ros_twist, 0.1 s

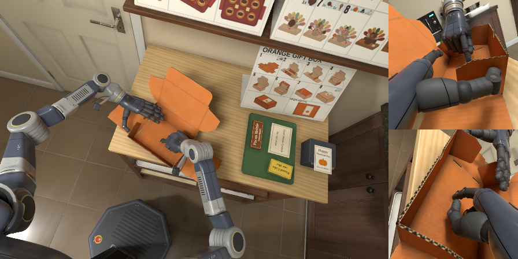R 511 -28 922, 8 -2 -100, 19 98 0, 0, tips 33 78 94, 29 111 121, 5 40 64, -10 38 58, -22 37 54. L 543 154 931, -16 -47 -87, -20 88 -43, 96, tips 94 -32 86, 26 -143 97, 4 -153 102, -17 -144 98, -40 -124 84. Base. Camera 269 -149 1876, 35 9 -93, 47 -88 9

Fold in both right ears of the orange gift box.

right_twist: {linear: {x: -0.004, y: 0.003, z: 0.002}, angular: {x: 0.00, y: 0.00, z: 0.00}}
right_gripper: {position: 0.000}
right_thumb: {thumb_x: 0.000, thumb_y: 0.000, thumb_z: 0.000}
right_index: {index_x: 0.000, index_y: 0.000, index_z: 0.000}
right_middle: {middle_x: 0.000, middle_y: 0.000, middle_z: 0.000}
right_ring: {ring_x: 0.000, ring_y: 0.000, ring_z: 0.000}
right_little: {little_x: 0.000, little_y: 0.000, little_z: 0.000}
left_twist: {linear: {x: -0.059, y: -0.002, z: -0.026}, angular: {x: -0.01, y: -0.12, z: -0.01}}
left_gripper: {position: 0.096}
left_thumb: {thumb_x: 0.000, thumb_y: 0.000, thumb_z: 0.000}
left_index: {index_x: 0.000, index_y: 0.000, index_z: 0.000}
left_middle: {middle_x: 0.000, middle_y: 0.000, middle_z: 0.000}
left_ring: {ring_x: 0.000, ring_y: 0.000, ring_z: 0.000}
left_little: {little_x: -0.008, little_y: -0.008, little_z: -0.010}
cmd_vel: {linear: {x: 0.000, y: 0.000}, angular: {z: 0.00}}
